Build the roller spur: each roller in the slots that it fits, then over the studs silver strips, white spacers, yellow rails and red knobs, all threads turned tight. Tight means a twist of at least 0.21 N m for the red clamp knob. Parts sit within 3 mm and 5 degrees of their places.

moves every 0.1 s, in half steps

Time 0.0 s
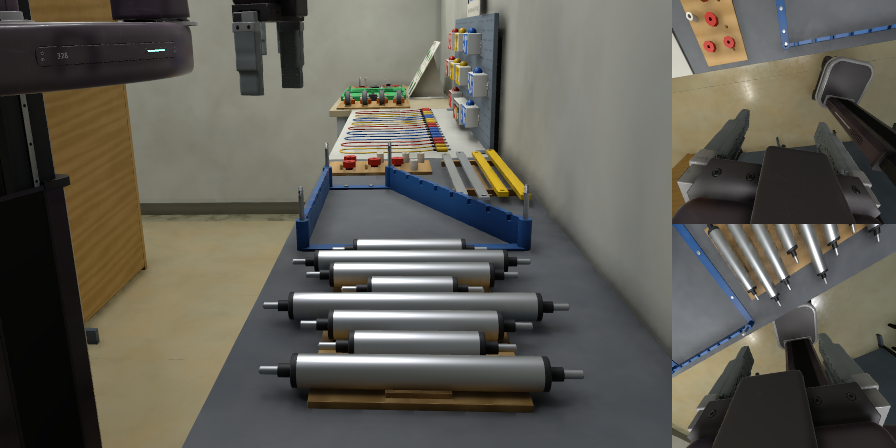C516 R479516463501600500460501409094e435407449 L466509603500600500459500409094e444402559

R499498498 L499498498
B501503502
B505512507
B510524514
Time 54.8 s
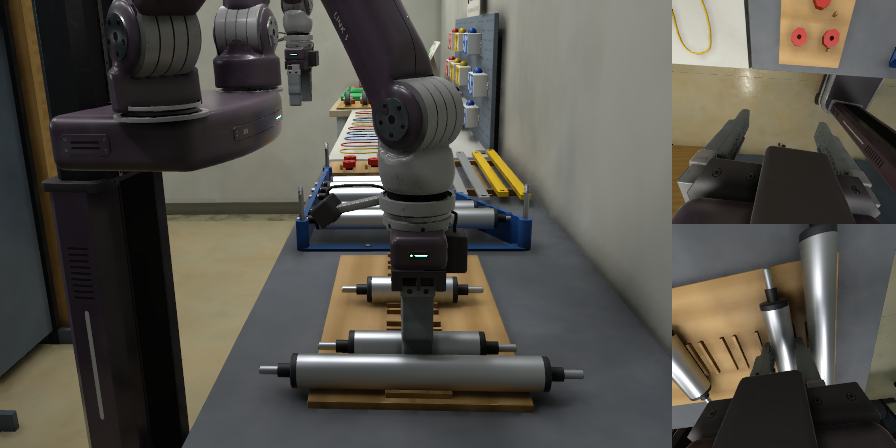C516 R517576396501600499492499400031e485466430 L476540661500600500479500402094e465434613

hold
hold
R498496501
R498482501
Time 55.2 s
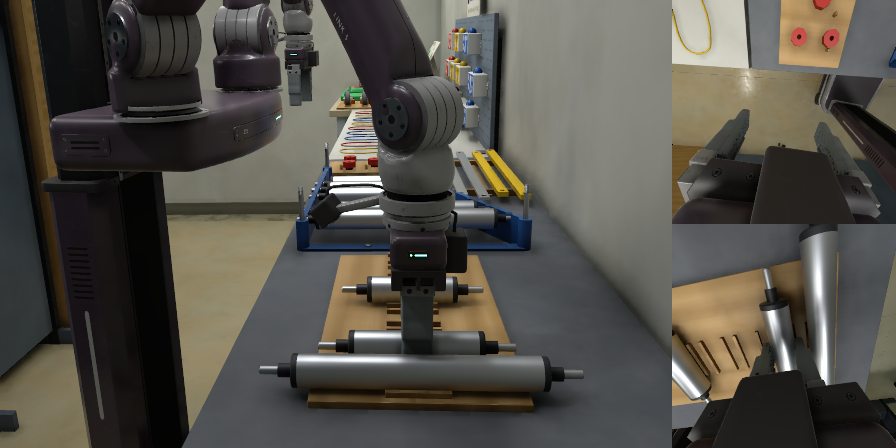C516 R517575397500600499492499400031e485466430 L476540661500600501479500402094e465434613

R499464506
R498454531
R495454559
R495462583
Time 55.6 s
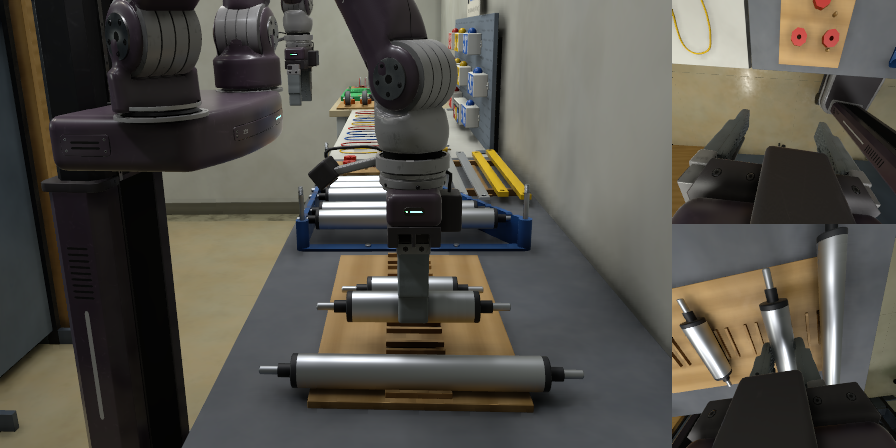C516 R517566405501600498492498400031e484458435 L476540661500600501479501402094e465434613

R495472600
R495482608
R495484610
R495486610
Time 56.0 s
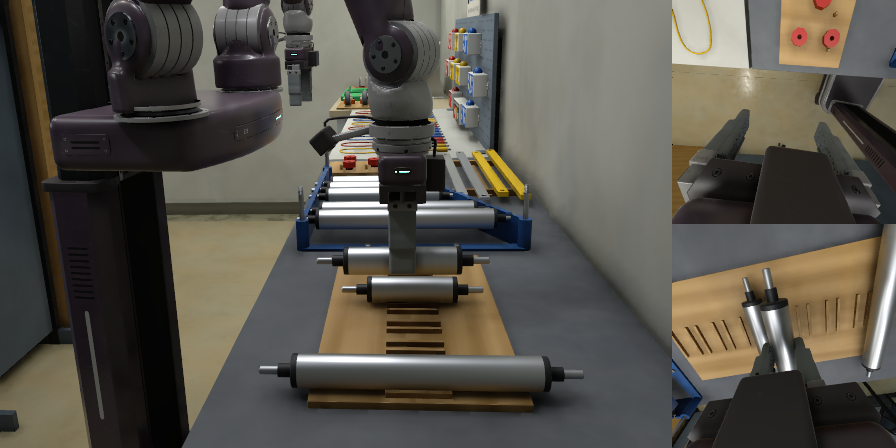C516 R517563428501600498492498400031e484449448 L476540661500600501479501402094e465434613

R495486610
R492486612
R495484610
R495486610
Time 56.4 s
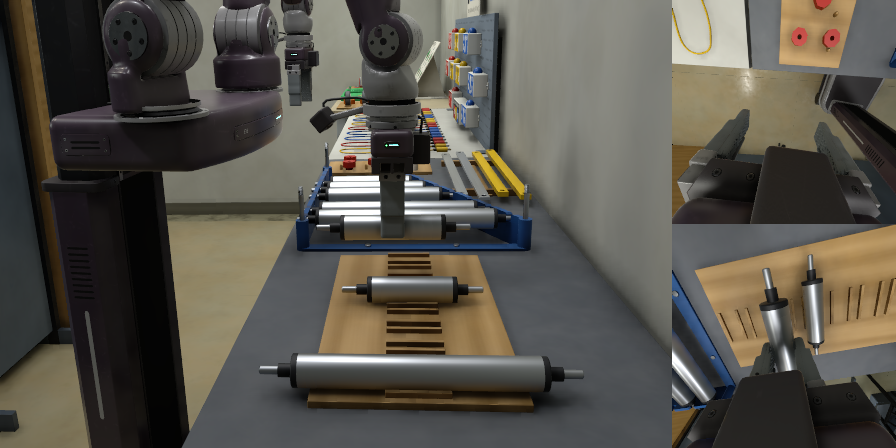C516 R516560452501600498492498400031e483443462 L476540661500600501479501402094e465434613

R495486610
R495486610
R495486610
R495488610
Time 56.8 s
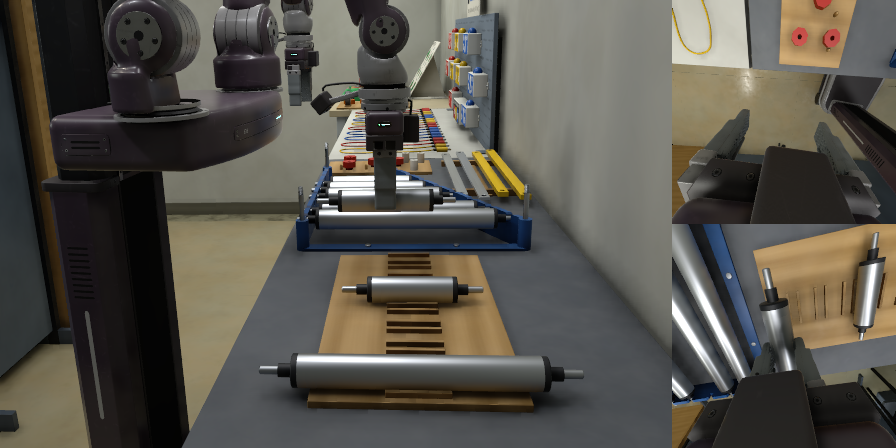C516 R515557476501600498492498400031e482439476 L476541661500600501479501402094e465434613

R493492610
R495494610
R495496610
R495498610
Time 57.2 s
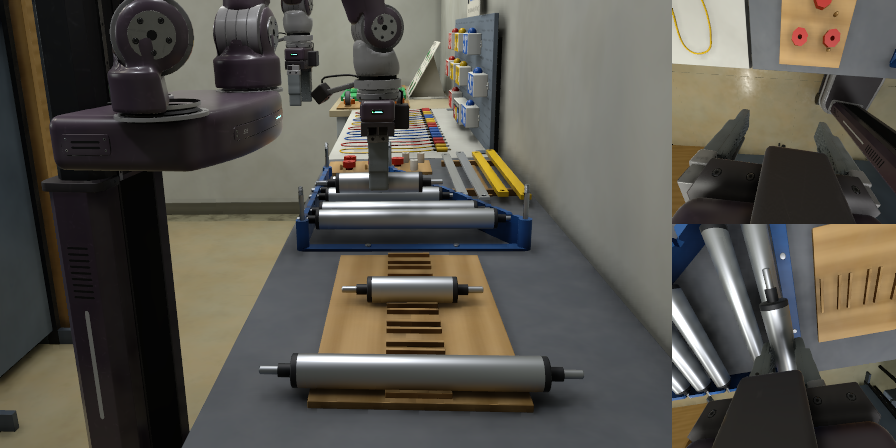C516 R514557500501600499492499400031e481439490 L476541661500600501479501402094e465434613

R495500608
R497500611
R495500610
R495500610
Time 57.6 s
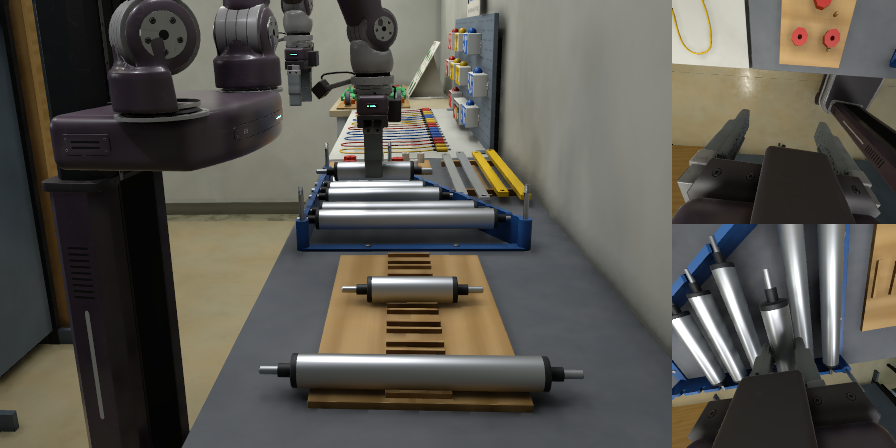C516 R513557523501600499492499400031e480441503 L476541661500600501479501402094e465434613

R495502610
R495502610
R495502610
R497500611
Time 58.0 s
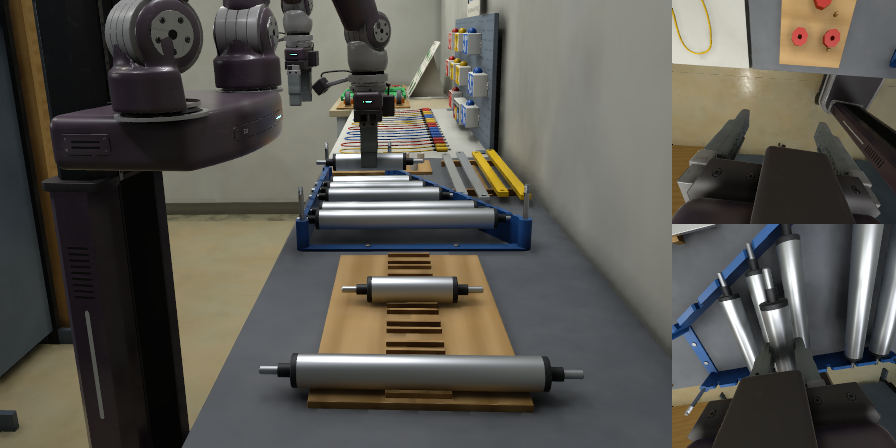C516 R512557547500600499492499400031e479446516 L476541661500600501479501402094e465434613

R497500611
R496504606
R496510598
R497516576
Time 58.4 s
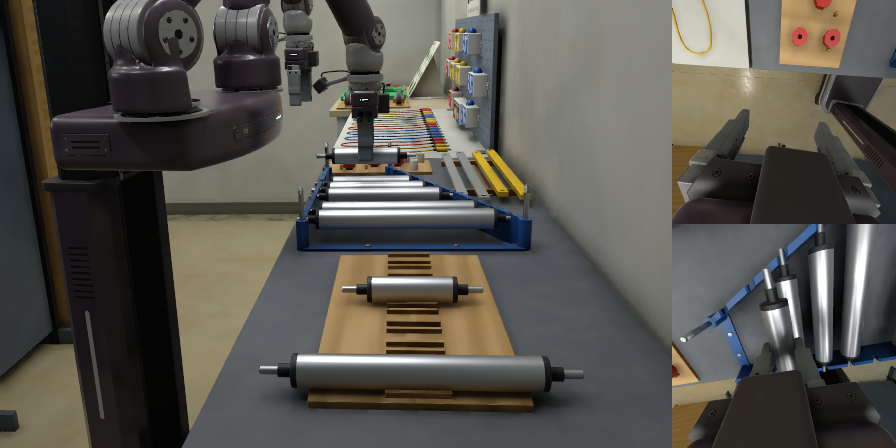C516 R512559569500600499492499400031e478454528 L476541661500600501479500402094e465434613

R497520553
R498520531
R499516512
R500510502
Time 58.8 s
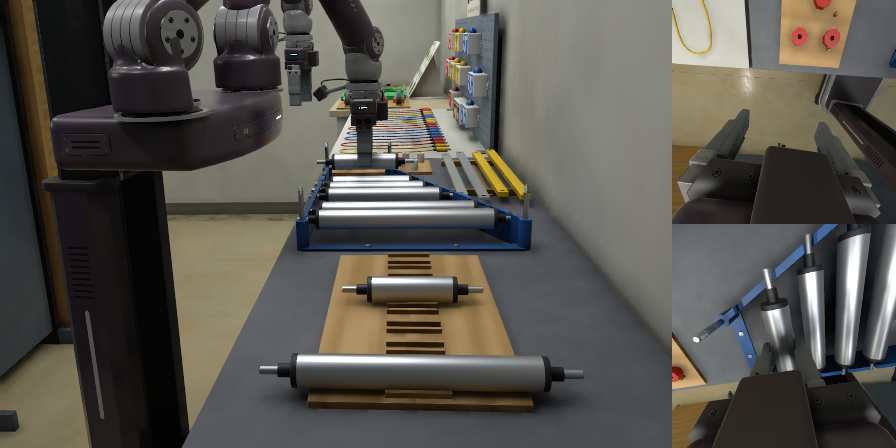C516 R512563575500600500492500400031e479460533 L476540661500600500479500402094e465434613

hold
hold
hold
R499512498
